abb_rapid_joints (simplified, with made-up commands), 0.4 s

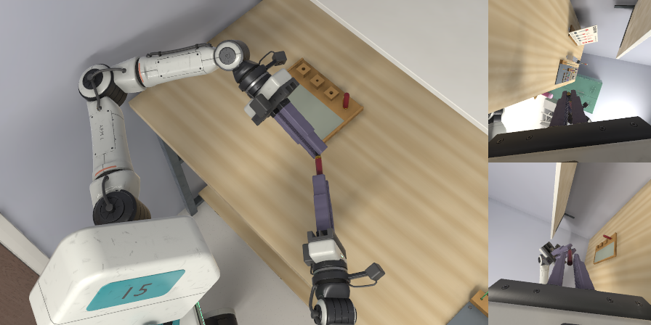R joints 111 22 -114 112 -56 -22 -123, 441 187 254, 24 97 0, 24 -6 -97, 20. L joints 101 90 -85 107 147 -57 57, 460 264 253, 42 -84 -35, 48 -12 87, 9. Torso joints 213. Camera 229 -317 1404, 6 46 -89, 96 -28 -8
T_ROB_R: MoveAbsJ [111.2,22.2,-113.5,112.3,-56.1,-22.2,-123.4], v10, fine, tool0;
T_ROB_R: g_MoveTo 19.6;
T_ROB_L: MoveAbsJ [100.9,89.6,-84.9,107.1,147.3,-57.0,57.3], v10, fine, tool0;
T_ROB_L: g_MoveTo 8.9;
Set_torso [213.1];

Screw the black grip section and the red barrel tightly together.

T_ROB_R: MoveAbsJ [110.8,22.4,-113.2,112.2,-56.5,-21.8,-122.9], v10, fine, tool0;
T_ROB_R: g_MoveTo 0.0;
T_ROB_L: g_MoveTo 0.4;
